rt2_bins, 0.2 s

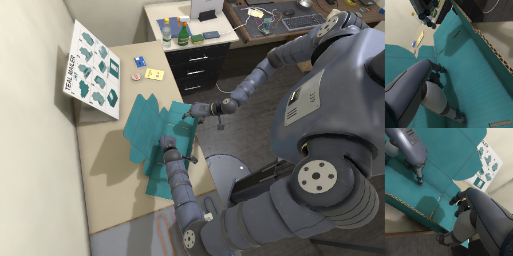R 395 -85 882, 23 6 -97, 94 23 24, 48, tips 15 4 124, 15 91 125, 6 44 74, -10 40 66, -22 39 60. L 453 92 833, 26 8 -96, -32 95 -1, 73, tips 15 13 123, 15 -105 124, 6 -44 75, -10 -40 66, -21 -39 60. Base. Camera 313 380 1747, 6 -44 -90, -92 -38 12

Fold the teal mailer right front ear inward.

0 130 109 122 127 132 122 122 130 128 128 128 128 128 128 128 128 128 128 128 128 128 128 128 128 128 128 128 128 102 128 128 128 128 128 128 128 128 128 128 128 128 128 128 128 128 128 128
